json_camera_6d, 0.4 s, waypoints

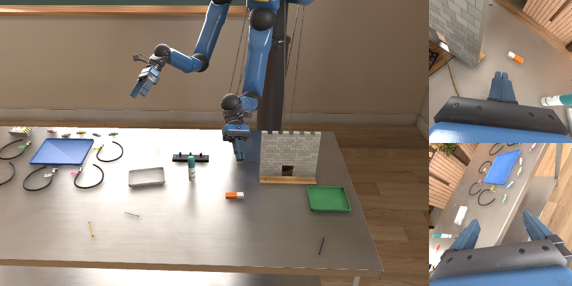R -331 -215 1838, -44 86 -27, -55 -2 83, 94. L 94 52 1539, 14 92 -38, -93 -1 -36, 3. Base. Camera 940, -1 -84 -54
{"right": {"position": [-0.331, -0.215, 1.838], "rotation": [-0.711, -0.512, -0.482, -0.551, -0.020, 0.834], "gripper": 0.094}, "left": {"position": [0.094, 0.052, 1.539], "rotation": [0.338, -0.402, -0.851, -0.931, -0.012, -0.364], "gripper": 0.003}, "base": [0.000, 0.000, 0.000]}

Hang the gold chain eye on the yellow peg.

{"right": {"position": [-0.330, -0.214, 1.838], "rotation": [-0.712, -0.511, -0.481, -0.550, -0.019, 0.835], "gripper": 0.094}, "left": {"position": [0.119, -0.005, 1.550], "rotation": [0.784, -0.472, -0.403, -0.492, -0.077, -0.867], "gripper": 0.003}, "base": [-0.001, 0.000, 0.000]}
